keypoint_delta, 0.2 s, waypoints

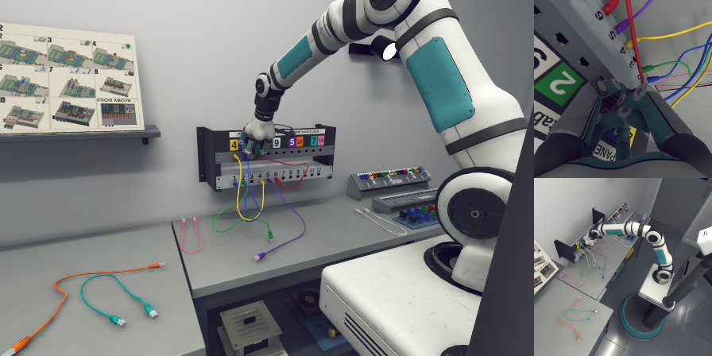R -38 186 947, -19 89 41, -90 1 -44, 6, tips 0 -5 142, -14 5 114, 5 10 138, -9 14 141, 21 7 89. Base. Camera 1308, 0 27 96, 100 -2 0

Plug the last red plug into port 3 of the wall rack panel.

R498496504492496502503496507t500509494i496502493m496491493r503490494l499500504 B500500500
